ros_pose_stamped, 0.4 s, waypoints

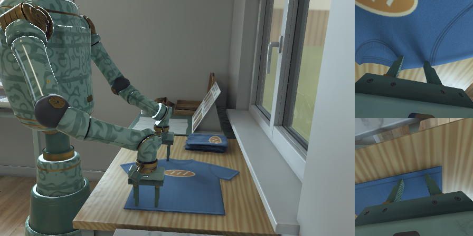R 423 -290 21, 0 0 -100, -100 0 0, 54. L 428 92 20, 0 0 -100, -100 0 0, 54. Base. Camera 553 -1169 551, -4 96 -26, 100 5 4
right_pose: {position: {x: 0.4226, y: -0.2903, z: 0.0208}, orientation: {x: -0.706, y: 0.708, z: 0.000, w: 0.002}}
right_gripper: {position: 0.0545}
left_pose: {position: {x: 0.4277, y: 0.0924, z: 0.0204}, orientation: {x: 0.708, y: -0.707, z: -0.002, w: 0.001}}
left_gripper: {position: 0.0541}
base: {forward: 0.0000, left: 0.0000, turn_left: 0.000}

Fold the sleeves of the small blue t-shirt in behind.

right_pose: {position: {x: 0.4232, y: -0.2906, z: 0.0170}, orientation: {x: -0.706, y: 0.708, z: 0.000, w: 0.002}}
left_pose: {position: {x: 0.4276, y: 0.0918, z: 0.0149}, orientation: {x: 0.708, y: -0.706, z: -0.002, w: 0.001}}
base: {forward: 0.0000, left: -0.0001, turn_left: 0.000}
